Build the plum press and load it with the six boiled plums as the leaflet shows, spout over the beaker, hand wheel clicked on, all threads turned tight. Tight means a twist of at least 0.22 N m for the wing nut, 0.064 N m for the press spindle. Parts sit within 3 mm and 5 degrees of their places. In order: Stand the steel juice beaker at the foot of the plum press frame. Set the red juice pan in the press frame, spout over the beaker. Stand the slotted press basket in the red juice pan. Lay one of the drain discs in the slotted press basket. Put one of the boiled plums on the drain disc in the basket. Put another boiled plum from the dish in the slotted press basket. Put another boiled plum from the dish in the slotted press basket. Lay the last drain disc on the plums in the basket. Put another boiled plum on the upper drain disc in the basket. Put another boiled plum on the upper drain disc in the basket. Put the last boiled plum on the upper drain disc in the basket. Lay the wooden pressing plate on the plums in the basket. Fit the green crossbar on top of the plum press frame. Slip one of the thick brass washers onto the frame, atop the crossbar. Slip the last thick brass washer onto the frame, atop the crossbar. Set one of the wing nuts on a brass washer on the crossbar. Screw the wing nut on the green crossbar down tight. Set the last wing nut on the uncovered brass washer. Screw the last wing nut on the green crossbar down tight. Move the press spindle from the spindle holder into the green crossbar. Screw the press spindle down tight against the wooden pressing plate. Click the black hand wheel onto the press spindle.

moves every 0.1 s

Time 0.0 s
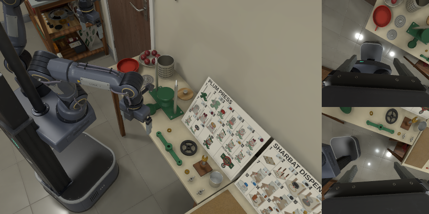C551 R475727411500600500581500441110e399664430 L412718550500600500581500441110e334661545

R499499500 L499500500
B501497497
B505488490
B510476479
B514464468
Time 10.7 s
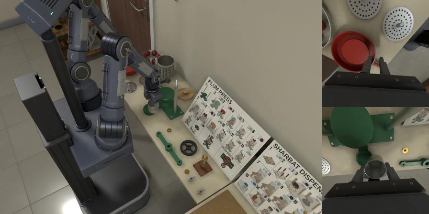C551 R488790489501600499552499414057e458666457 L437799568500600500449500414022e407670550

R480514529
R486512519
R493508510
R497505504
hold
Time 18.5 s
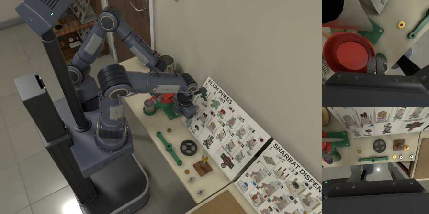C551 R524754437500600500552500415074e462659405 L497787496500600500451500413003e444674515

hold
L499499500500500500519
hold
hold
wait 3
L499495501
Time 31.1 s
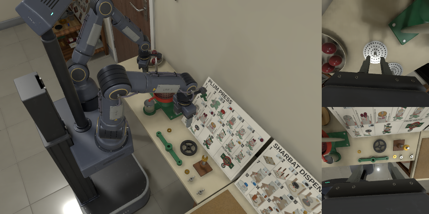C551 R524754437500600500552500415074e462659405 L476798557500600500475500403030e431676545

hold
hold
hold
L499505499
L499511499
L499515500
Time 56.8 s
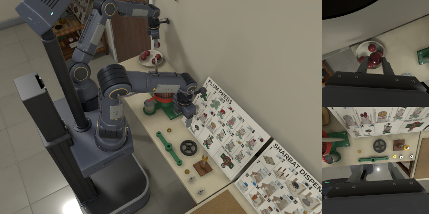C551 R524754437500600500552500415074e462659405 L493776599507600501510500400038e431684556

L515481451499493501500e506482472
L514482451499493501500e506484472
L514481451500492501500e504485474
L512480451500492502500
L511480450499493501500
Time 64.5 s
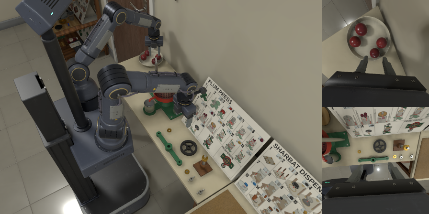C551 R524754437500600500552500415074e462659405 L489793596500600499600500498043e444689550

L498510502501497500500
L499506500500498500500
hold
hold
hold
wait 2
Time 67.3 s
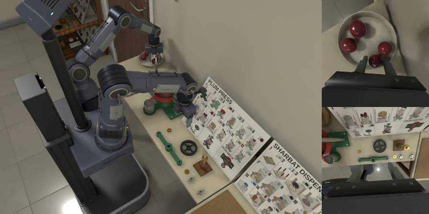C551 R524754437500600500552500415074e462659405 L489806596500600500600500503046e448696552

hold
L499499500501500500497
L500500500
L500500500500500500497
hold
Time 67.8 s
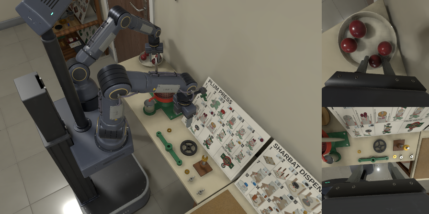C551 R524754437500600500552500415074e462659405 L489806596500600500600500502040e449696552

hold
L499494499
L499485499
L501473494
L505463486
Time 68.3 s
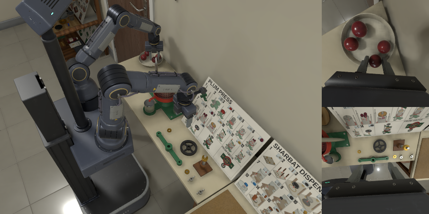C551 R524754437500600500552500415074e462659405 L489801596500600500600500502039e447693551

L510459476
L512461469
L514463464
L515465461
L515467459
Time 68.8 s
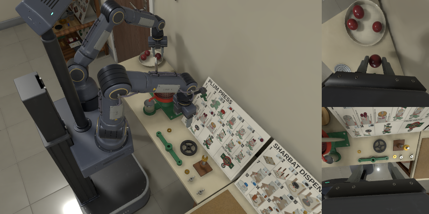C551 R524754437500600500552500415074e462659405 L496781580500600500600500502039e443680538

L515468458
L516467458
L516468458
L515469458
L515470457
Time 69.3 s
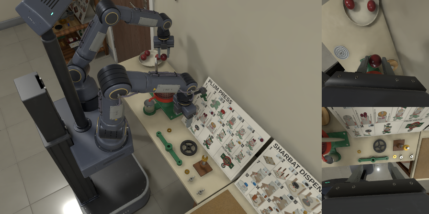C551 R524754437500600500552500415074e462659405 L504765558500600500600500502039e440673525

L513472455
L510476453
L506480451
L502484447
L497489447
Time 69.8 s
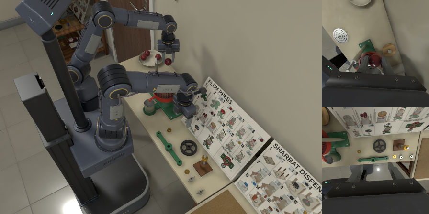C551 R524754437500600500552500415074e462659405 L509753533500600500600500502039e437669514

L494492446
L493496450
L493500454
L494503463
L495505476
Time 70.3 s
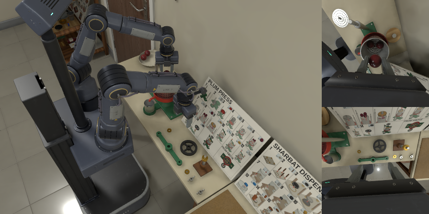C551 R524754437500600500552500415074e462659405 L507752508500600500600500502039e433666504

L497505487
L498504495
L499502499
hold
hold
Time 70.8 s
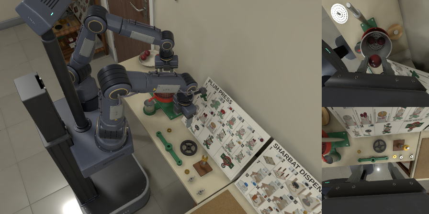C551 R524754437500600500552500415074e462659405 L506754505500600500600500502039e433666502

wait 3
L498499501
hold
hold
L498500501
hold
hold
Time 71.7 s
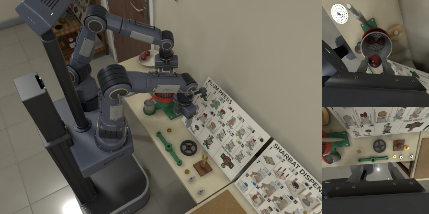C551 R524754437500600500552500415074e462659405 L506754505500600500600500502039e433666503

L499503501
L499508502
L499515502
L499519501
L499524500
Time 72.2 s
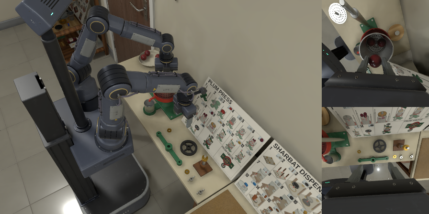C551 R524754437500600500552500415074e462659405 L506760506500600500600500502039e435667502

L499528499
L498531500
L498530500
L498528501
L499525500
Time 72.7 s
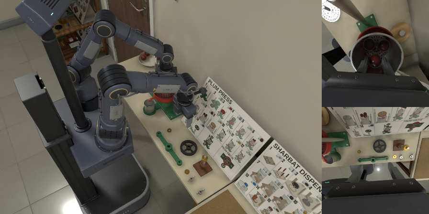C551 R524754437500600500552500415074e462659405 L506775506500600500600500502039e442671502

L499520500
L499514500
L499507500
L499504500
hold
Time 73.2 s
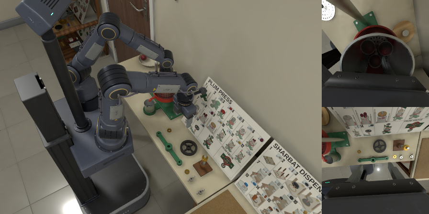C551 R524754437500600500552500415074e462659405 L506782506500600500600500502039e445674501

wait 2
L498499501500500500504
hold
L499500500
hold
L499494500
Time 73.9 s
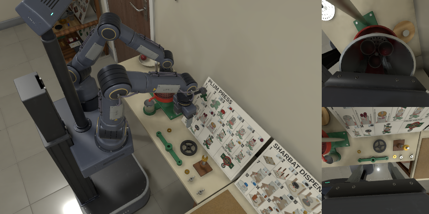C551 R524754437500600500552500415074e462659405 L506782506500600500600500502043e445674501

L499483500
L499473500
L498466500
L498462501
L498462501e484490499
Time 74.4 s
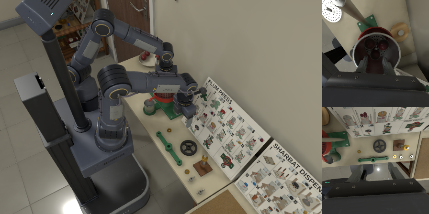C551 R524754437500600500552500415074e462659405 L506769506500600500600500502043e439669502

L499465501
L498470501
L492475505500501500500
L481482511500503500500
L470489518500507500500
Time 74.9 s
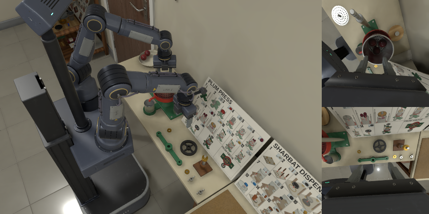C551 R524754437500600500552500415074e462659405 L503755508500600500600500500043e431665504

L459495525500511500500
L453501528500513500500
L451506530500514500500
L454512529500514500500
L456518529500514500500
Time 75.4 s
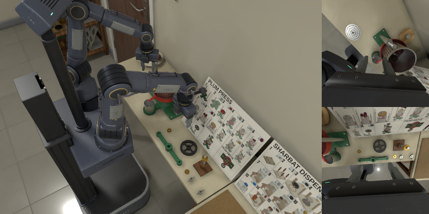C551 R524754437500600500552500415074e462659405 L481756522501600500597499478043e412659516

L459522526500514501500
L459525527501514501500
L460527527501514500500
L460530526500514500500
L465536522500514500500
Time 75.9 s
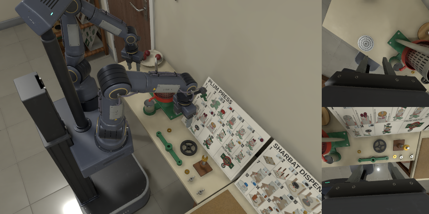C551 R524754437500600500552500415074e462659405 L460770536500600500589499454043e402659524

L471543518500514500500
L480547513501514500500
L487548508501513500500
L493542504501511500500
L496530501500508500500
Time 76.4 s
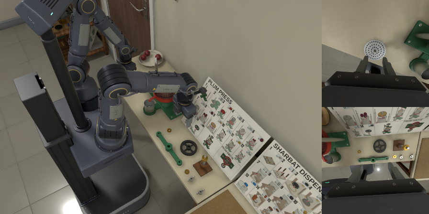C551 R524754437500600500552500415074e462659405 L451793542500600500576500434043e418664531

L498517500500505500500
L498509500
L499504500500501500500
L500501500
L500500500
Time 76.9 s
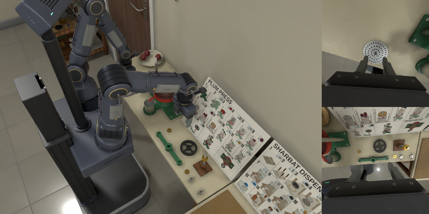C551 R524754437500600500552500415074e462659405 L450798542500600500572500431043e424667533

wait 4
L500500499
hold
hold
hold
L499505500500500499487
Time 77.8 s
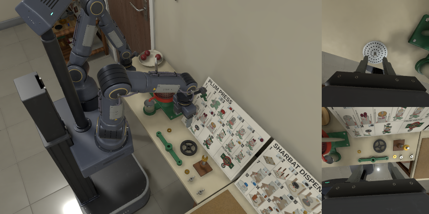C551 R524754437500600500552500415074e462659405 L451798542500600500572500431043e424667533

L499512500
L499515499500500500500
L499514500
L499510500
L499507500
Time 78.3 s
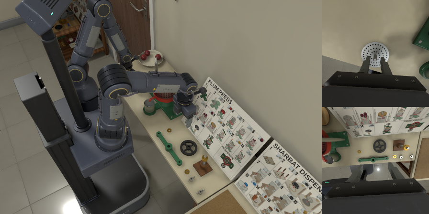C551 R524754437500600500552500415074e462659405 L451805542500600500572500431030e431671535

hold
hold
hold
L499500499500500500470
hold
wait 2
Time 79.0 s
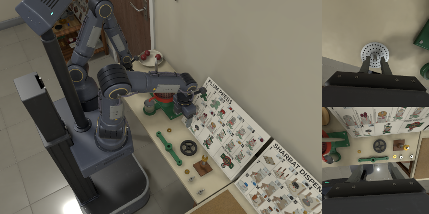C551 R524754437500600500552500415074e462659405 L451806542500600500572500431026e432671535

hold
hold
hold
hold
L499494500
L500484500500501500500
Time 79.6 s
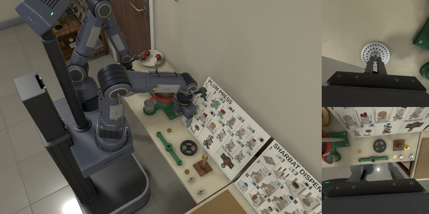C551 R524754437500600500552500415074e462659405 L451804542500600500572500431011e431671535

L503472496500502500500
L507460490500503500500
L512454484500504500500
L515453479500504500500
L518453477500504500500
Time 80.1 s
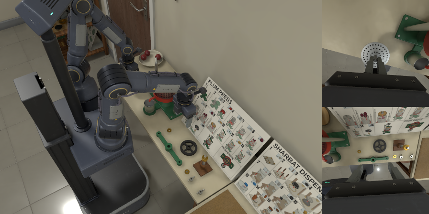C551 R524754437500600500552500415074e462659405 L456783535500600500568500427011e413661527

L519454476500504500500
L521455477500505500500
L523456476500505500500
L525458476500504500500
L528460477500504500500
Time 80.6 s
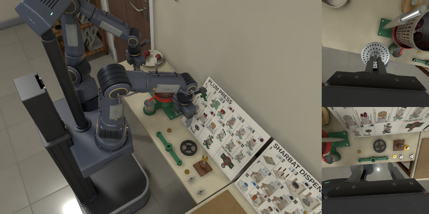C551 R524754437500600500552500415074e462659405 L469761523500600500562500422011e403659523

L534465478500505500500
L541471480500505500500
L546480483499504500500
L550487486499504500500e541508483
L549495489500504499500
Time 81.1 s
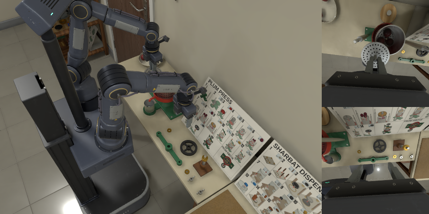C551 R524754437500600500552500415074e462659405 L492749514499600500555500417011e417660517

L544500490500504499500
L535503493500503499500
L523505497500502499500
L511506498
L504505499
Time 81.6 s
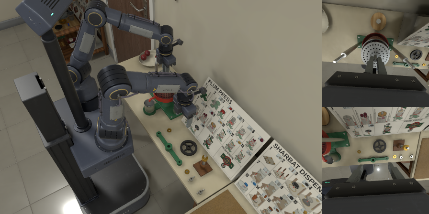C551 R524754437500600500552500415074e462659405 L506751511500600500552500415011e431666512

hold
hold
hold
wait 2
L499502501
L500504501
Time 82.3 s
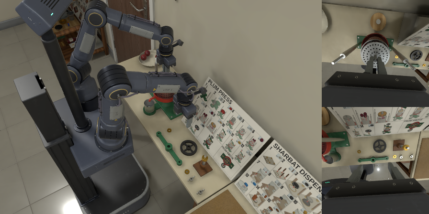C551 R524754437500600500552500415074e462659405 L506752511500600500552500415011e432666512

L499507501
L499508501
L498510500
L499511500
L499516500
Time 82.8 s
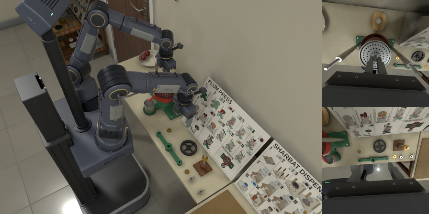C551 R524754437500600500552500415074e462659405 L506758511500600500552500415011e434667512

L499521500
L498524500
L498522500
L498519500
L499513500
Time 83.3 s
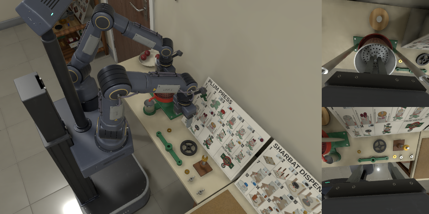C551 R524754437500600500552500415074e462659405 L506769511500600500552500415011e438669512

L499507500
L499504500
hold
hold
L499500501500501500538
hold
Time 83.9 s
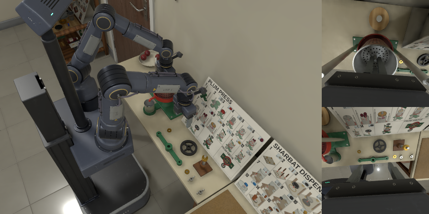C551 R524754437500600500552500415074e462659405 L506771511500600500551500414011e439670512

L499500500500500500500
hold
hold
hold
hold
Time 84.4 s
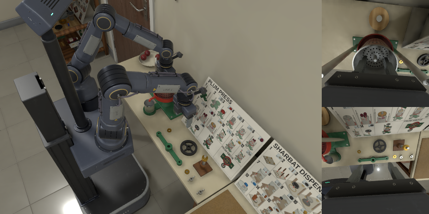C551 R524754437500600500552500415074e462659405 L506771511500600500552500414049e440670512

hold
L498497501
L498488501
L499477501
L499463503
L498454509
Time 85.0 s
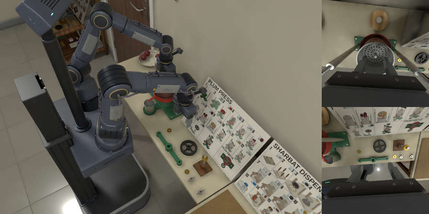C551 R524754437500600500552500415074e462659405 L506763512500600500552500414049e436668513

L498457517
L498471525
L498487536
L497499546
L495510551
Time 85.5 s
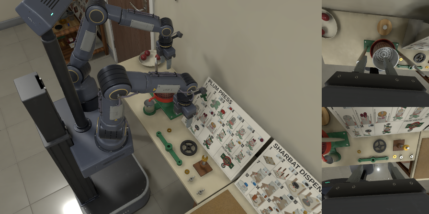C551 R524754437500600500552500415074e462659405 L506750526500600500552500414049e431666519

L493517553
L489522551
L485524549
L480527547
L478528546
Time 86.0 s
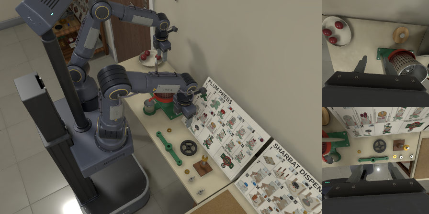C551 R524754437500600500552500415074e462659405 L500762552500600500552500414049e432670530

L476528545
L476527545
L475526545
L475525545
L476524544e502512520
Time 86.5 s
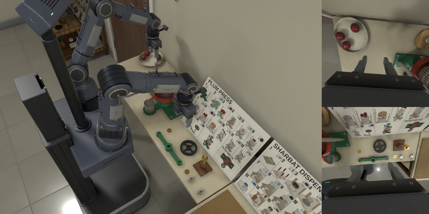C551 R524754437500600500552500415074e462659405 L488776576500600499552500414049e431674542

L476525545
L475526545
L475526545
L478525540
L481524534
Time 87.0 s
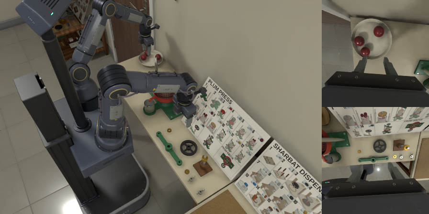C551 R524754437500600500552500415074e462659405 L476789598500600499552499414049e432683554

L486520525
L491514515
L496508507
L498505502
hold
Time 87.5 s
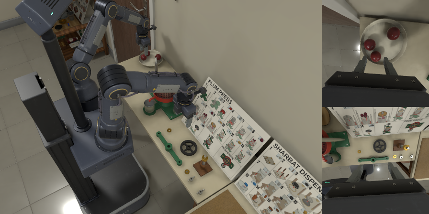C551 R524754437500600500552500415074e462659405 L472797606500600499552500414049e432688560

hold
L499499499
hold
L499500499
L500505499
L500511498
